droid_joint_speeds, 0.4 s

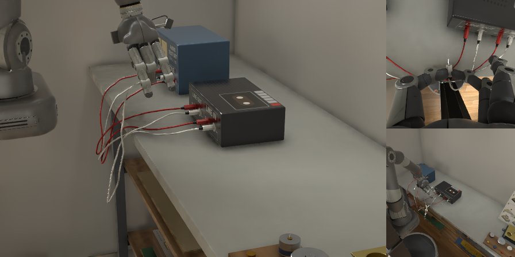R joints -55 5 -31 134 -29 45 115, 426 103 96, 16 -17 -97, 0 -98 18, 5, tips 0 -17 157, 30 95 176, 0 12 159, -30 94 176. Torso joints 715. Base. Camera -21 -1443 571, 32 88 -35, 94 -35 -1

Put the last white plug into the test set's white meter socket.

[-0.42, 0.39, 0.10, -0.37, 0.06, 0.11, 0.52, 1.00, 0.000, 0.000, 0.000, 0.000, 0.000, 0.000, 0.000, 0.000, 0.000, 0.000, 0.000, 0.000, 0.001, 0.000, 0.000, 0.000]
